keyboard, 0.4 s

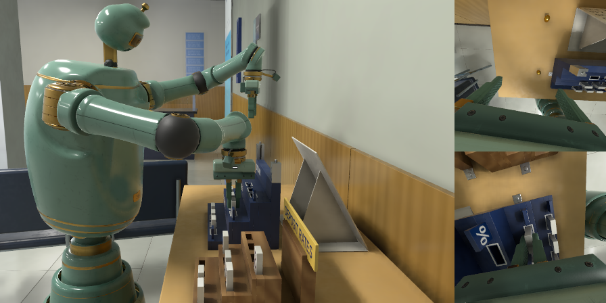R 19 334 1089, 0 100 0, -100 0 -5, 11. L 93 119 1504, 0 100 0, -13 0 -99, 110. Base. Camera 441, 0 17 99, 100 -1 0

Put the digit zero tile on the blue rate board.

R> z19
